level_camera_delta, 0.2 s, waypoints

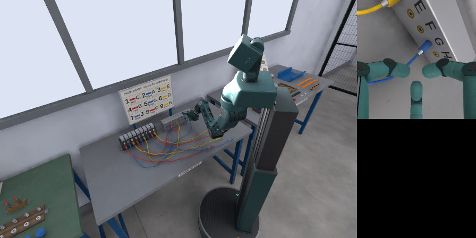R 22 955 1207, -29 78 55, 59 -31 75, 21, tips 0 -19 136, 16 9 136, -17 10 136. Base. Camera 1030, -5 62 79, 100 8 0

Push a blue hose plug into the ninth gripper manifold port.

R527497475499517499501t500499500i500501500m500500500 B500500500
